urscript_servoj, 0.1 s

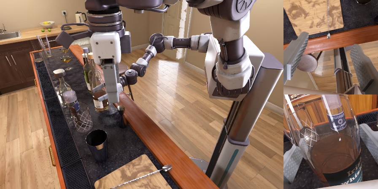R joints 88 13 -122 82 21 -23 -84, 706 132 109, 69 71 -16, 72 -70 0, 96. L joints 161 21 138 60 62 94 -146, 427 502 426, 0 1 -100, 30 -95 -1, 73. Torso joints 872. Camera 288 809 647, 19 -79 -59, -98 -22 -2
servoj([1.5299, 0.2274, -2.1286, 1.4245, 0.3737, -0.4087, -1.4574]) # right
rq_move(21) # right
servoj([2.8177, 0.3723, 2.4154, 1.0444, 1.0875, 1.6324, -2.5510]) # left
rq_move(75) # left
set_torso([0.872])

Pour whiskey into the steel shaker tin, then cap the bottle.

servoj([1.5395, 0.2513, -2.1322, 1.4673, 0.3803, -0.4235, -1.4691]) # right
servoj([2.8190, 0.3708, 2.4148, 1.0459, 1.0881, 1.6322, -2.5503]) # left
